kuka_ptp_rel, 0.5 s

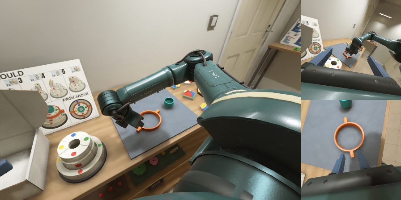R joints 85 49 -102 118 -115 104 151, 400 -286 81, 8 -49 -87, -99 -15 0, 37. L joints 17 25 -6 127 -84 67 -25, 390 60 278, 18 -98 -7, -96 -19 18, 110. Torso joints 437. Base. Camera 90 -60 516, 55 -54 -64, -70 -71 0

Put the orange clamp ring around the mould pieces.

R: PTP_REL {A1 -1.07, A2 -0.21, A3 -0.27, A4 -0.96, A5 -0.57, A6 -0.58, A7 0.58}
